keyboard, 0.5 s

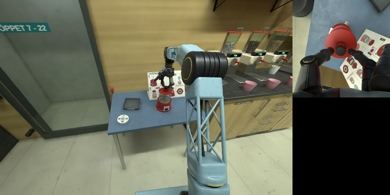R 176 458 820, 0 100 0, -55 0 84, 44, tips 0 -34 176, 30 124 158, 0 32 179, -30 124 157. Base. Head -6 35. Camera 703, 0 58 81, 100 0 0

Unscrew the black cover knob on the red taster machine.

> e47
